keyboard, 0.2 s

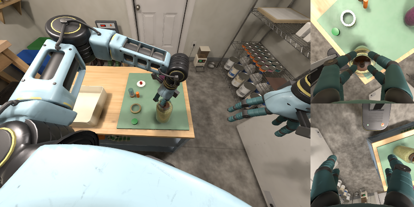R 309 301 129, 0 100 0, -94 0 35, 112, tips 19 -66 131, 19 66 131, -19 66 131, -19 -66 131. L 37 432 299, -16 98 13, 64 0 76, 24, tips 19 20 131, 19 -20 131, -19 -20 131, -19 20 131. Base. Head 21 57. Camera 1431, 0 84 54, 100 0 0

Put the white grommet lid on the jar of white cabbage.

L> a2 r24 w3 q1 x1
